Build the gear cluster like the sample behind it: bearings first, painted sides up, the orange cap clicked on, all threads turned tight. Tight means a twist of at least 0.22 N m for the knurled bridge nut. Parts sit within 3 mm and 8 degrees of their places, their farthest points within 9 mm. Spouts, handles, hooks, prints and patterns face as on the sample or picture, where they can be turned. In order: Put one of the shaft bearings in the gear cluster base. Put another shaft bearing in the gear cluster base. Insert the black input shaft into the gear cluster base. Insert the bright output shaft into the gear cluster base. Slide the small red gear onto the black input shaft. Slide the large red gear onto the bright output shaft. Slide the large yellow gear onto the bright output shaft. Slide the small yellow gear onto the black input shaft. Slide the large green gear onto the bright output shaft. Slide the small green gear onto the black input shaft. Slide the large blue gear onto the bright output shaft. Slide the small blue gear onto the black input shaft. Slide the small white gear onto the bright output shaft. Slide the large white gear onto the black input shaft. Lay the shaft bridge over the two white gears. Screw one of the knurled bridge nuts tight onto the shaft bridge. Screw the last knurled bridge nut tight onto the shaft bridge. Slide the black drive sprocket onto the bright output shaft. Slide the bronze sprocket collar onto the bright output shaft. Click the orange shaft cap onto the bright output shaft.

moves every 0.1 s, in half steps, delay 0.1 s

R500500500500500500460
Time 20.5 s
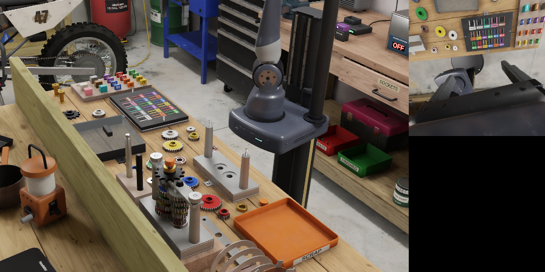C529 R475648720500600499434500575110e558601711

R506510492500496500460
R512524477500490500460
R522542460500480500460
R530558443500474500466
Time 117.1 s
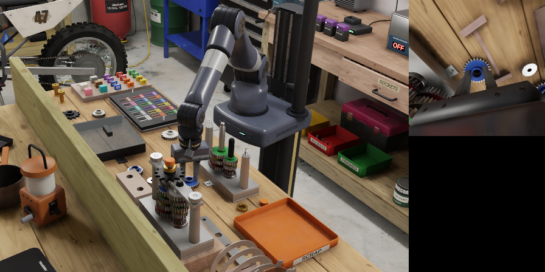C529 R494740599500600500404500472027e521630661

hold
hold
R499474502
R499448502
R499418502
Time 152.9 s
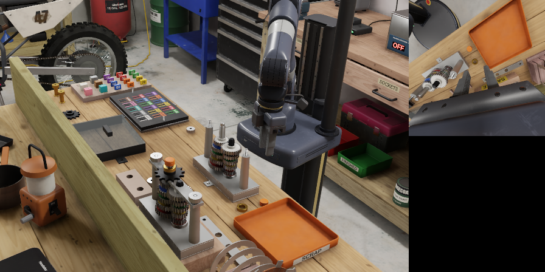C529 R550691562500600500531500405034e565610642

hold
hold
hold
hold
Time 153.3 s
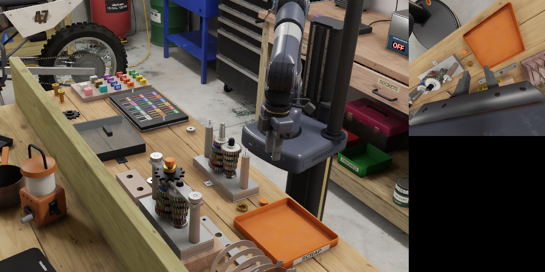C529 R551691560500600500531500405034e566610640

hold
hold
hold
R493506497500508500503
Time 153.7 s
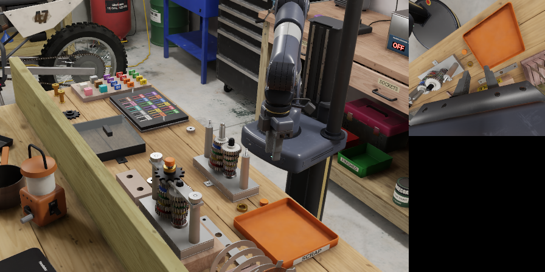C529 R552691559500600500531500405034e566610640

R486516492500516500500
R479528484500524500500
R475534478500530500500
R471538476500534500500
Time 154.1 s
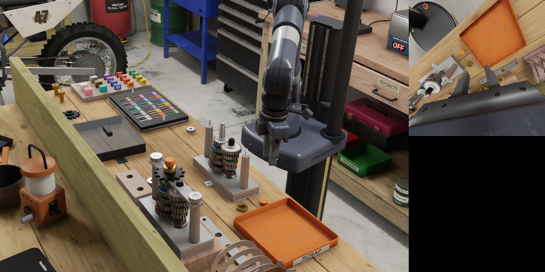C529 R548696556500600500518500402037e564613635

R469540475498536499500
R469538475498536499500
R471538476500534500500
R470540474499536502500
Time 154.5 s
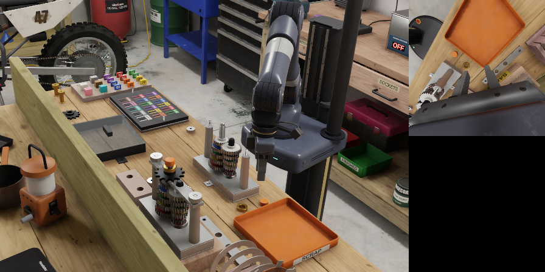C529 R542704550501600500491500400037e560619627

R472540474499536502500
R471538476500534500500
R471538476498534499500
R471538476498536499500
